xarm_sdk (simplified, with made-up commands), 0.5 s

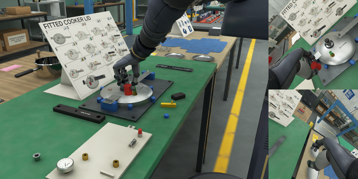R 419 -436 312, 0 0 -100, 100 0 0, 40, tips 15 19 124, 24 75 125, 6 74 125, -10 40 66, -21 39 60. L 360 343 118, 0 0 -100, -100 0 0, 22, tips 15 -27 124, 24 -63 125, 6 -65 126, -10 -43 56, -22 -42 51. Camera -138 1005 457, 53 -75 -39, -82 -58 -1
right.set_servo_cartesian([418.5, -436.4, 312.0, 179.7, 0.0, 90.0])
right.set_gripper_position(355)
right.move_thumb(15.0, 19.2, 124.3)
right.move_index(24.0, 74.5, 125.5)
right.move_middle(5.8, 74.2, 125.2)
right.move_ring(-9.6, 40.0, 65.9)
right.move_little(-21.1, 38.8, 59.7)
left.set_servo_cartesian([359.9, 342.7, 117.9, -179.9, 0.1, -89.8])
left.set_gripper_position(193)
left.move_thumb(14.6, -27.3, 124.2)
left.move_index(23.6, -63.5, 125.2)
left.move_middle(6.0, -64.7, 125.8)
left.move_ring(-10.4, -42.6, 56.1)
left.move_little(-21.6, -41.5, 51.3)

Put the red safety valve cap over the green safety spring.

right.set_servo_cartesian([418.6, -436.5, 311.9, 179.8, 0.0, 90.0])
right.set_gripper_position(360)
right.move_thumb(15.2, 18.8, 124.3)
right.move_ring(-9.7, 40.0, 65.4)
right.move_little(-20.8, 38.8, 59.7)
left.set_servo_cartesian([387.5, 265.4, 125.4, -179.9, -0.1, -78.9])
left.set_gripper_position(65)
left.move_thumb(16.1, -44.9, 119.4)
left.move_index(22.1, -54.7, 122.3)
left.move_middle(5.8, -56.5, 122.5)
left.move_ring(-10.6, -43.0, 55.8)
left.move_little(-21.2, -41.5, 51.3)
